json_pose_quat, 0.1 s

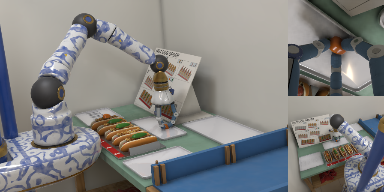R 537 88 19, 0 -1 -100, 11 -99 1, 18, tips 0 -18 146, 15 9 146, -13 7 146. Base. Camera -300 -1544 609, 41 88 -24, 89 -44 -9
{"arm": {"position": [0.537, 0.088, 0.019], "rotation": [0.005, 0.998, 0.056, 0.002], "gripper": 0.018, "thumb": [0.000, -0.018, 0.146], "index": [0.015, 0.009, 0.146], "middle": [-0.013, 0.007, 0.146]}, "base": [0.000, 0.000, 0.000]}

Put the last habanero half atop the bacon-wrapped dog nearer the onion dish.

{"arm": {"position": [0.530, 0.089, 0.017], "rotation": [0.005, 0.998, 0.056, 0.001], "gripper": 0.003, "thumb": [0.000, -0.009, 0.142], "index": [0.002, 0.002, 0.140], "middle": [-0.001, 0.001, 0.140]}}
